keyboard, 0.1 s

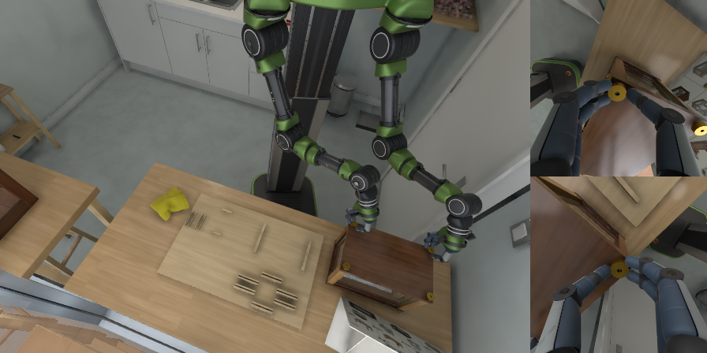R 409 970 435, 0 100 0, -46 0 89, 19, tips 0 -19 145, 12 17 147, -12 18 147. L 683 970 336, 0 100 -1, 4 -1 -100, 20, tips 0 19 146, 12 -18 147, -12 -18 147. Base. Camera 2038, 5 83 55, 100 -6 0

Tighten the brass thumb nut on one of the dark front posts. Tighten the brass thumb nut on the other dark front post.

R> x17 thumb 0 8 -3 index 0 -7 -2 middle 0 -6 -3 L> x17 thumb 0 -6 -3 index 0 5 -1 middle 0 5 -2
